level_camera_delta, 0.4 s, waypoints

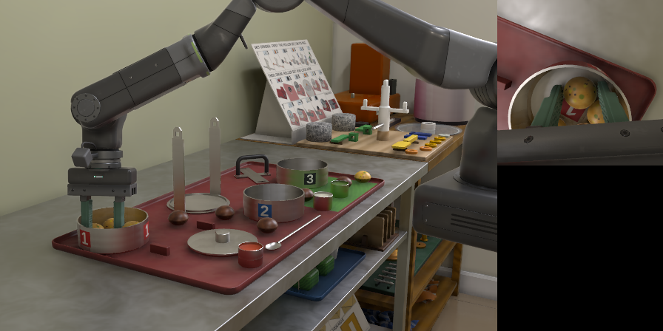R -258 381 1012, -1 98 -18, -100 0 7, 43. Base. Camera 406, 0 24 97, 100 0 0

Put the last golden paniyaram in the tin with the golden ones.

R500471500 B500500500
